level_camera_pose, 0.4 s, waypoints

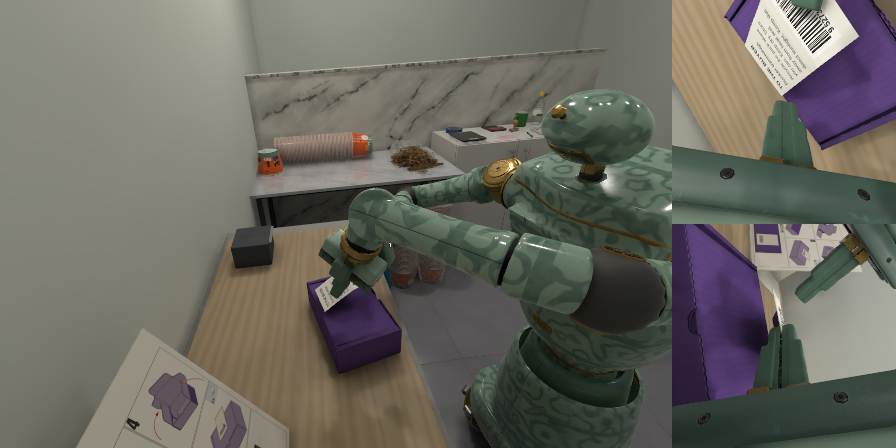R 22 433 580, -56 17 -81, -19 -98 -7, 0. L -24 415 497, -33 91 25, 74 42 -52, 0. Base. Camera 567, -3 47 88, 100 6 0
R506608395444517419481402493000 L494604374467591525574542448000 B500500500

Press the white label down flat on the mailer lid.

R507615396443516420481402494000 L489607385466591525574542447000
